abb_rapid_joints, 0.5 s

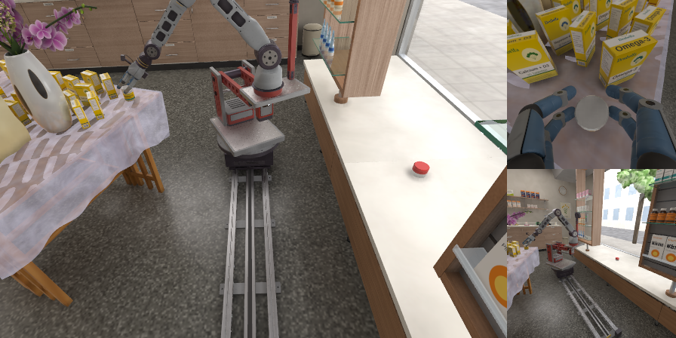R joints 108 35 103 -1 -7 90, 95 -710 435, -23 -72 -65, -95 30 0, 42, tips 18 -29 146, 18 29 146, -18 32 146, -18 -32 147. Torso joints 245. Base. Camera 1614 -688 1035, -69 30 -66, 44 90 -4
MoveAbsJ [107.5,34.6,103.5,-0.7,-7.3,90.4], vmax, fine, tool0;
g_MoveTo 42.3;
Set_thumb [18.4,-29.4,146.0];
Set_index [18.4,28.9,145.7];
Set_middle [-18.4,32.4,146.4];
Set_ring [-18.4,-32.2,146.5];
Set_torso [244.8];
Set_base [0.0,0.0,0.0];

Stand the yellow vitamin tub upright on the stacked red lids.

MoveAbsJ [106.8,29.6,105.1,0.3,-3.4,89.6], vmax, fine, tool0;
g_MoveTo 44.3;
Set_thumb [18.4,-30.4,146.5];
Set_index [18.4,30.2,146.9];
Set_middle [-18.4,28.2,146.8];
Set_ring [-18.4,-29.4,146.6];
Set_base [0.1,-0.1,0.0];
